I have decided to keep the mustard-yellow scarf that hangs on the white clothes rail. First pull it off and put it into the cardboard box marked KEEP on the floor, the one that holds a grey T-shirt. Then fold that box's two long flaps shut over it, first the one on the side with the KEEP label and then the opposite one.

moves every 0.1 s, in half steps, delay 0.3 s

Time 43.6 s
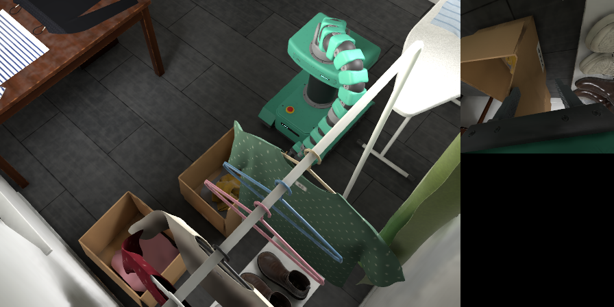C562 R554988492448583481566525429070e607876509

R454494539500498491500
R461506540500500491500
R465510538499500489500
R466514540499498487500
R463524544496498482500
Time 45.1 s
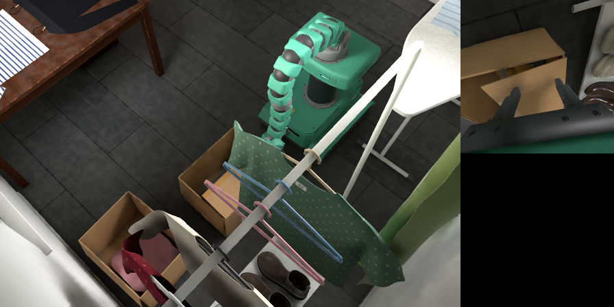C562 R530999511479593471573495432070e538881529

R500504500
R500504500499500498500
R500504500
R500504500
R501502502497500499500
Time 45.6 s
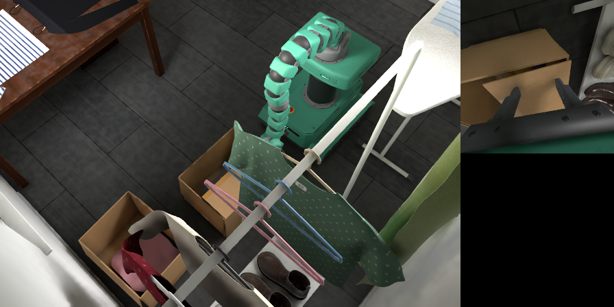C562 R529999512480593469574493433070e536884531

R501500502
R501500502500500500500
hold
hold
R492484510500500500504
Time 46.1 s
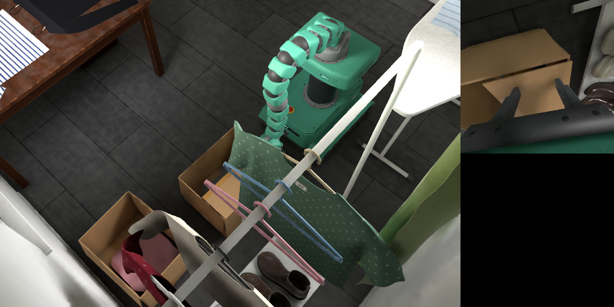C562 R529999512481593468574492433070e535885532

R481470522499498498500
R461462540
R444462559498498501506
R436476576498496501500
R434494586500496500507
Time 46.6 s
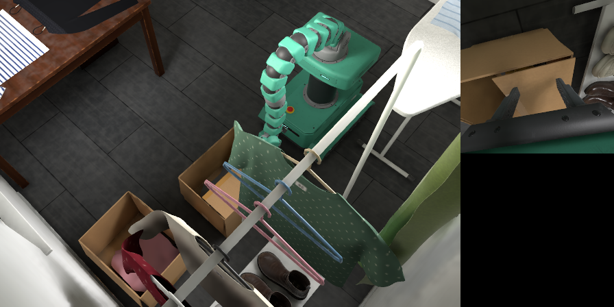C562 R526999515482593468574491434074e532882535

R433502588502498499500
R436504587502498499507
R436504587
R435504587502498499507
R432504586
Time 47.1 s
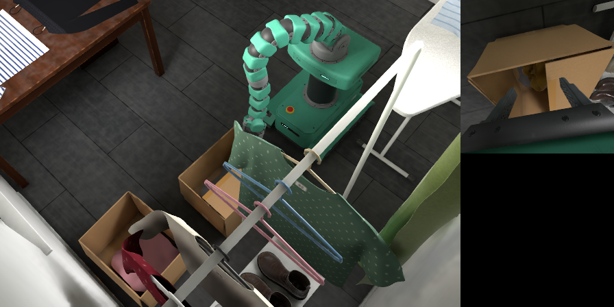C562 R506998539482592466576491436094e510878566

R433504584501498502509
R436504585
R439504579500498500500
R445510572498496501500
R450516569498496501500
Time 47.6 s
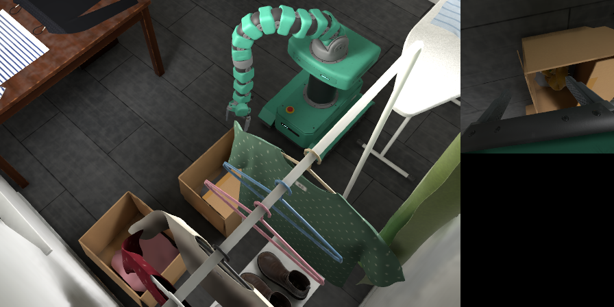C562 R488999563483592466578491438110e498881598

R454522563496496500500
R463544553492496497500
R473570546489494496500
R483588525491496500500
R498598510
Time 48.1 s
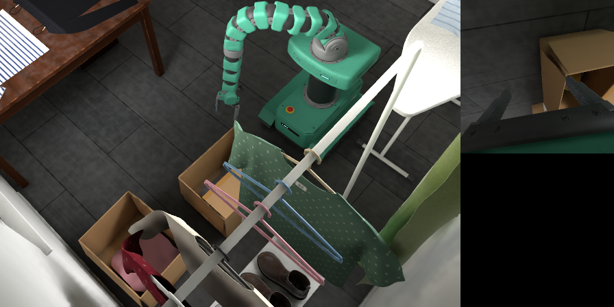C562 R476999579485591462580488441110e492885610

R501598497
R504594494
R500570496
R503544497499500503500
R497520497
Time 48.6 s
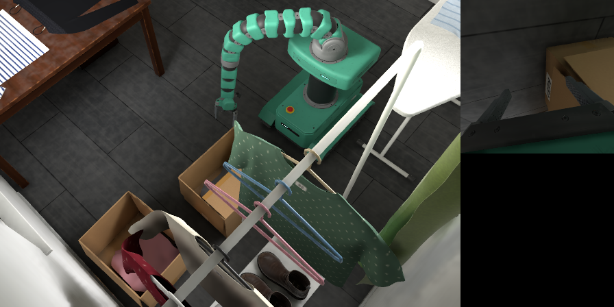C562 R475999583489590457581483444110e489916615

hold
hold
hold
R500508496501502502500
R504520489
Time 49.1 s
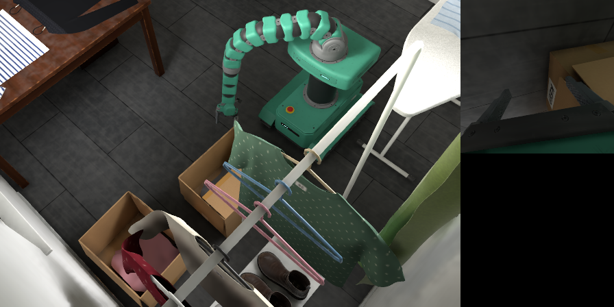C562 R475999583488589457582484444110e490923614

R509530485
R509536481
R502532479
R495522480499502503500
R492510482
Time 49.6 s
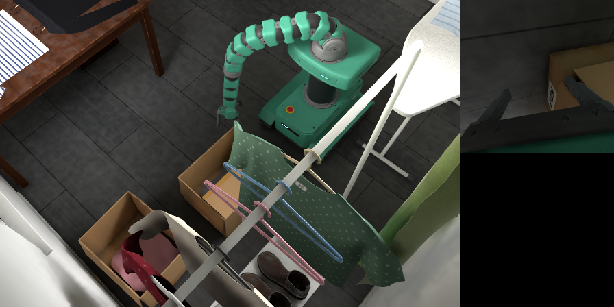C562 R477999579488590457581484444110e492929610

R489500485
R488496488
R489496494
R486494504501502502500
R483490515503502505491
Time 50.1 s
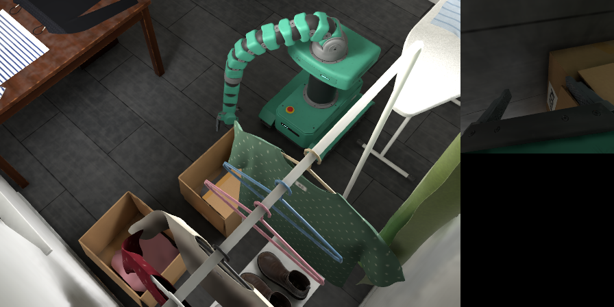C562 R475999575487589457581485443110e492933607

R476484524502504508500
R471476533502508510474
R464464541502512514500
R459454545502514519486
R461448540501514522500
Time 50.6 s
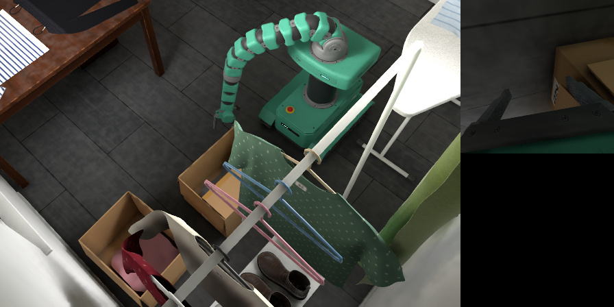C562 R469999580480589459580490440084e491930609

R471452529499512518500
R485470516
R494490505502502504500
hold
hold
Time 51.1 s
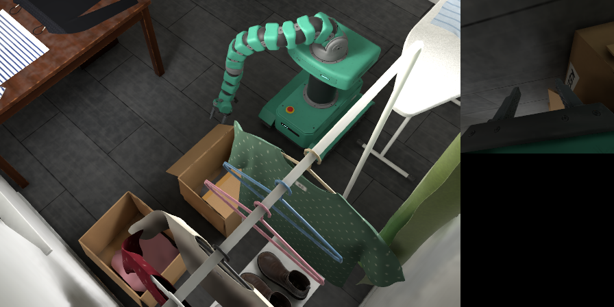C562 R461999588463585462573501432070e493921613

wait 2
R506510493497500499500
R510520482497502499500
R508524474496504500500
R500516476
R486488493496502502500
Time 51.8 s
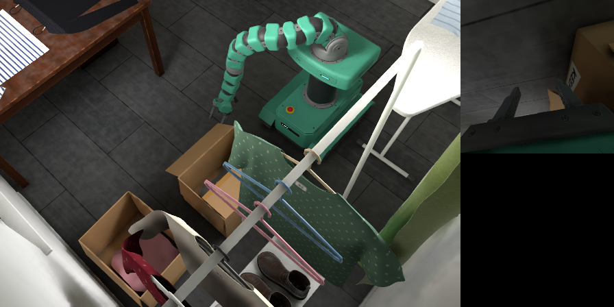C562 R461999587463584462573501432070e493922612

R477456513494500505500
R471430522490500511500
R468414521486500513500
R475404512484498512500
R487402501485498507500
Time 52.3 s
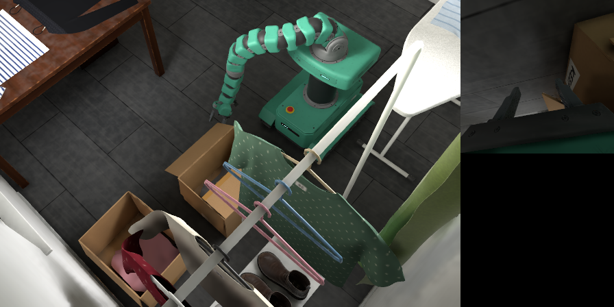C562 R459999585460582458572500430070e493921614

R505404491489498496500
R517406479494494487500
R533414467497492479500
R544420458499492474500
R554436451500492471500
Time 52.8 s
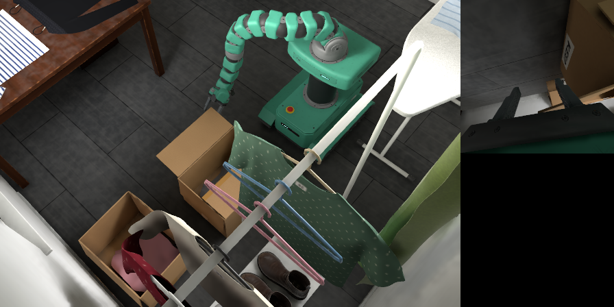C562 R456999586457575450572496431070e493899626

R558448449500492471500
R554462451500492476500
R544476458499494483500
R512476464495496489500
R487472466
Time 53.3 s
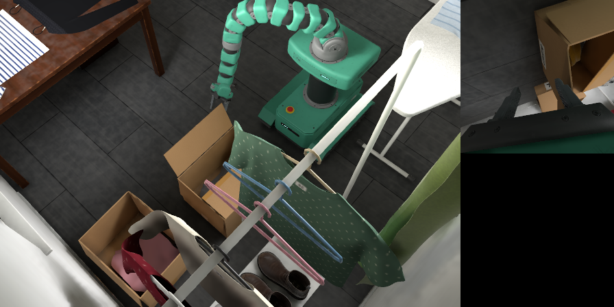C562 R468993576475582448574481435070e492880617

R505478463504498498500
R535486455511500499500
R553500447515502500500
R559514442518502501500
R558524449519502502500
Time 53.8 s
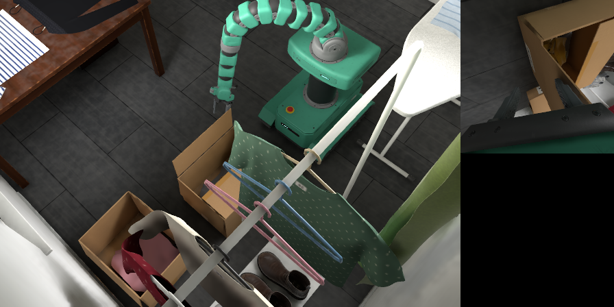C562 R473986564484584449574476437070e493871602

R548528460520502504500
R537530470519502507500
R533534472519502509500
R529536476520504510500
R521534484515504509500
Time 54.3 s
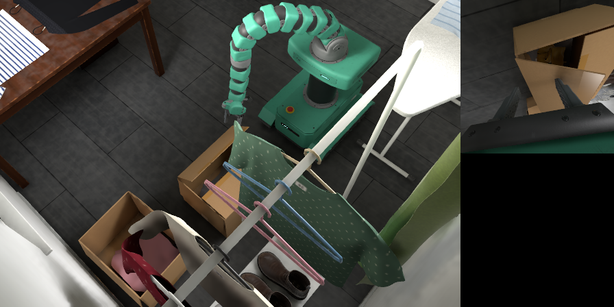C562 R487992551480591464573489432070e503873574

R516530491509502505500
R511522495504502505500e507524481
R506516495503500505500
R504512498503500503500
R500508500
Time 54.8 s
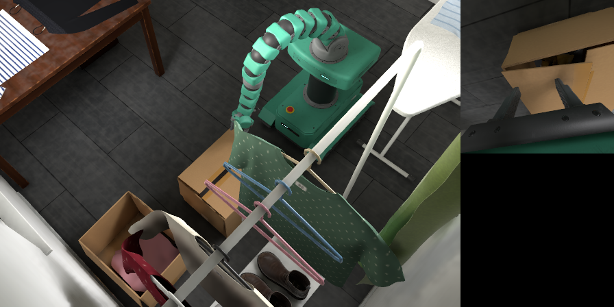C562 R493999546473593477571503430070e514881555

R500506500501502502500
R502504499
R502502499501500502500
R500502500
R501504502503500501500
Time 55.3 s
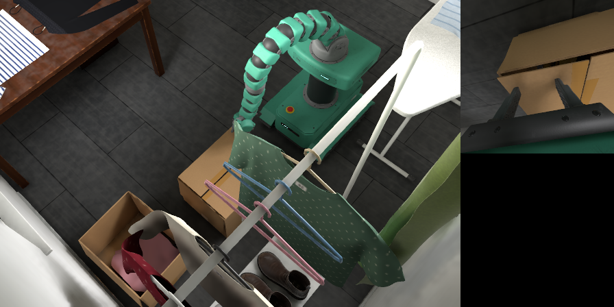C562 R493999545471593479570506429070e516885552

R503504501
hold
R501504502
hold
hold
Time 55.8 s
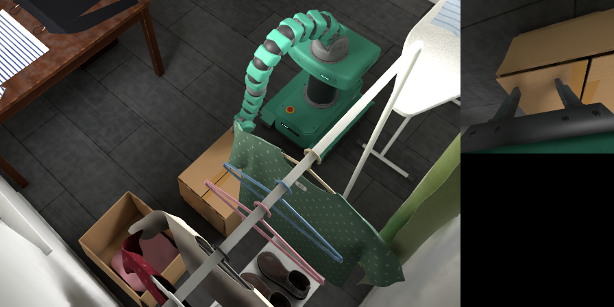C562 R493999545470593480570507429069e517885551

R498492496502500499505
R495476494502498499516
R487450486499498498500
R483432482498498496526
R479424479499498494500
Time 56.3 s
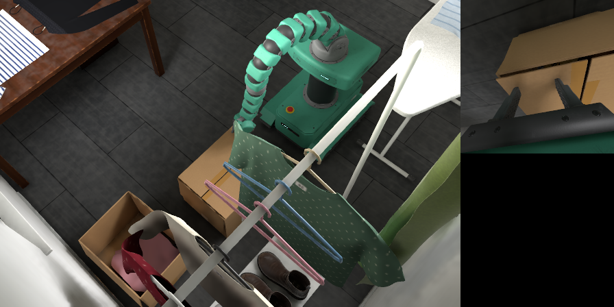C562 R493999545471593480570507429070e516883551

R482426480501498493514
R479424479499498494500
R483430482499498494500
R487448486
R491466491499500498500
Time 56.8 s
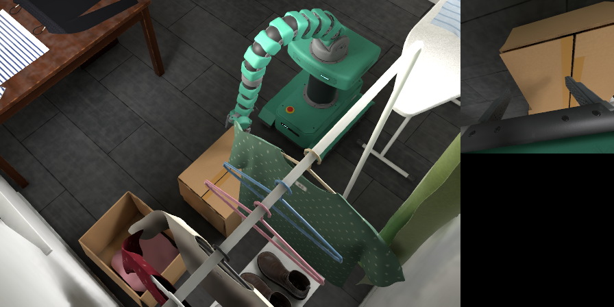C562 R489987540475594479572503431110e513863557

R498484496
R500494500
hold
hold
hold
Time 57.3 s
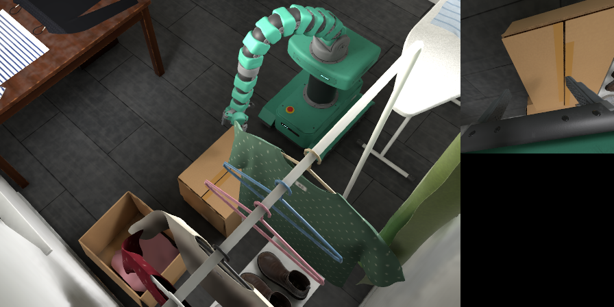C562 R486977537478595478573501431110e512856561

hold
hold
hold
hold
hold
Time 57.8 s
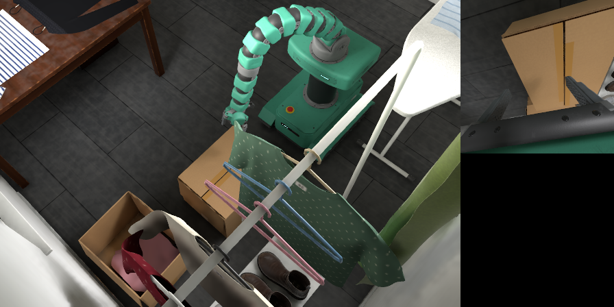C562 R486977537478595478573501431110e512856561

hold
hold
hold
hold
hold
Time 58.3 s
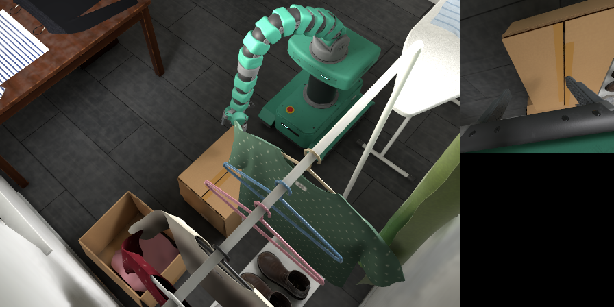C562 R486977537478595478573501431110e512856561

done
